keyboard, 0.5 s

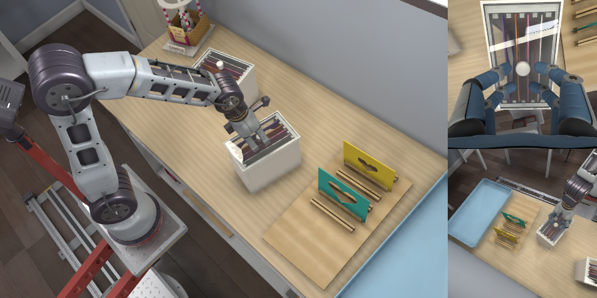R -118 1006 676, 16 98 9, 49 0 -87, 34, tips 18 -24 146, 18 26 146, -18 18 145, -18 -18 145. Base. Camera 1195, -17 83 54, 98 21 0

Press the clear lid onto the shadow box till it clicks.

> a1 r20 s1 z11 thumb 0 -9 -1 index 0 6 -1 middle 0 11 0 ring 0 -11 0
